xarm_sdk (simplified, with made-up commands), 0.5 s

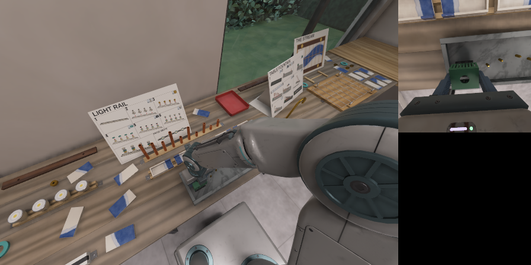R 51 383 96, 0 -2 -100, 100 0 0, 62. Base. Head 60 54. Camera -40 214 717, 29 51 -81, 87 -50 0
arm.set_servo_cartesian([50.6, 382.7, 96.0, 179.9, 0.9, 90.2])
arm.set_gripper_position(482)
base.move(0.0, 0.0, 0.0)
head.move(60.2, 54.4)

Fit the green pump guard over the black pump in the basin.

arm.set_servo_cartesian([50.9, 381.7, 61.1, 179.7, 0.5, 90.1])
arm.set_gripper_position(418)
